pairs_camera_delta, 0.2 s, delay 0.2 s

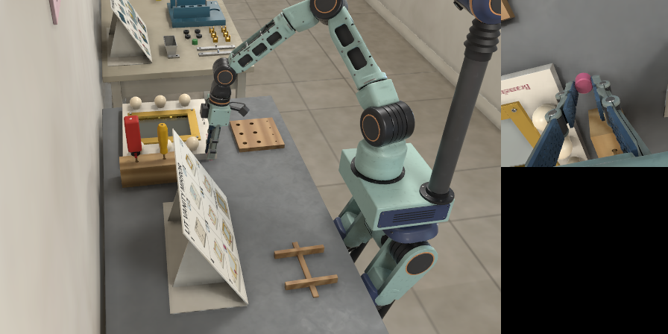R -128 -53 1810, -18 81 56, 21 59 -78, 24. Base. Camera 1109, 3 -80 -59

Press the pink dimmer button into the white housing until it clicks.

position x=-16 y=-68 z=+70 rotation rx=+0.1 ry=+0.1 rz=-0.1 grip=-24
